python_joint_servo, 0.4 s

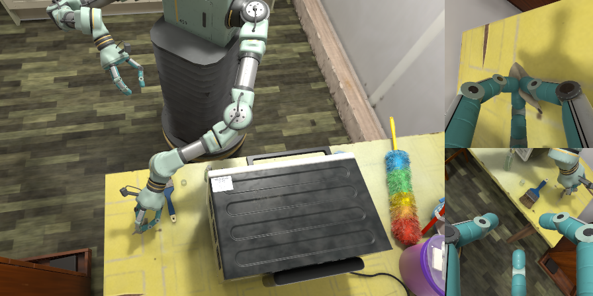R joints 66 44 -53 132 -125 80 -95, 440 -41 264, 29 71 -64, 91 -42 -5, 55, tips 0 -36 147, 31 18 147, -31 18 147. L joints 72 24 -88 59 -160 52 -67, 790 213 70, 77 5 -64, -24 -90 -36, 2, tips 0 9 144, 7 -4 143, -8 -5 144. Torso joints 251. Camera 867 501 1068, -43 -18 -89, -49 87 6
right.servo_j([1.146, 0.761, -0.923, 2.299, -2.185, 1.391, -1.657])
right.gripper.move(0.055)
right.move_thumb(0.000, -0.036, 0.147)
right.move_index(0.031, 0.018, 0.147)
right.move_middle(-0.031, 0.018, 0.147)
left.servo_j([1.264, 0.419, -1.542, 1.037, -2.799, 0.902, -1.175])
left.gripper.move(0.002)
left.move_thumb(0.000, 0.009, 0.144)
left.move_index(0.007, -0.004, 0.143)
left.move_middle(-0.008, -0.005, 0.144)
torso.move(0.251)

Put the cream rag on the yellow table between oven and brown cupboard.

right.gripper.move(0.056)
left.servo_j([1.185, 0.369, -1.526, 0.917, -2.833, 0.795, -1.131])
left.gripper.move(0.015)
left.move_thumb(0.000, -0.009, 0.132)
left.move_index(-0.016, 0.009, 0.125)
left.move_middle(0.016, 0.009, 0.125)
